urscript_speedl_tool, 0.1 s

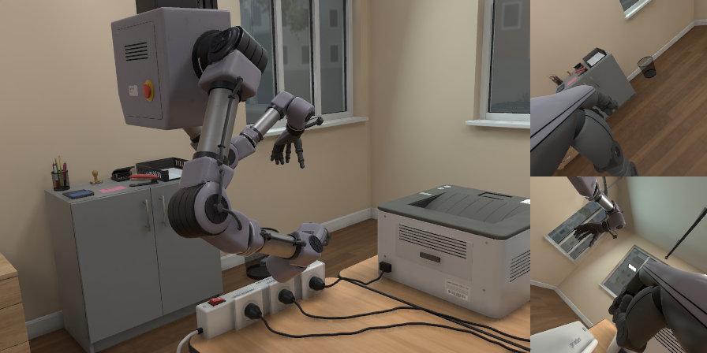R 116 474 1251, 41 61 68, 22 -79 57, 0, tips 21 44 81, 20 47 125, 5 44 74, -11 40 66, -27 37 59. L 86 331 1730, 6 100 4, 49 0 -87, 96, tips 15 12 123, 26 -105 124, 5 -106 125, -16 -106 122, -40 -102 103. Base. Camera 610, -1 21 98, 100 5 0

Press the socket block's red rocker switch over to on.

speedl(in_tool([0.000, 0.000, 0.000, 0.00, 0.00, 0.00]), a=5) # right
rq_move(255) # right
set_thumb([0.000, 0.000, 0.000]) # right
set_index([0.000, 0.000, 0.000]) # right
set_middle([0.000, 0.000, 0.000]) # right
set_ring([0.000, 0.000, 0.000]) # right
set_little([0.000, 0.000, 0.000]) # right
speedl(in_tool([0.000, 0.000, 0.000, 0.00, 0.00, 0.00]), a=5) # left
rq_move(0) # left
set_thumb([0.000, 0.000, 0.000]) # left
set_index([0.000, 0.000, 0.000]) # left
set_middle([0.000, 0.000, 0.000]) # left
set_ring([0.000, 0.000, 0.000]) # left
set_little([0.000, 0.000, 0.000]) # left
set_base([-0.176, 0.096, -0.60])
